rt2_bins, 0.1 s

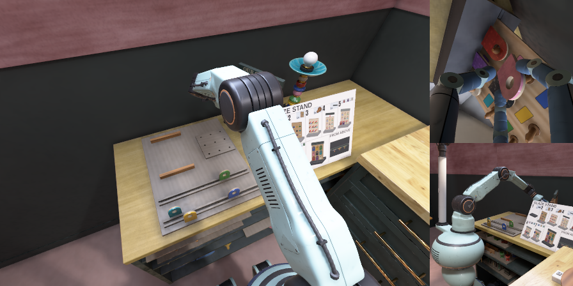R 678 -181 157, 22 -71 -67, 29 -60 74, 37, tips 0 -17 147, 28 14 149, -28 14 149. Base. Camera 45 180 697, 61 -25 -75, -38 -92 0

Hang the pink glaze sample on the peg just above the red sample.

0 129 126 128 127 128 129 215 128 128 128 128 128 128 128 128 128 128 128 128
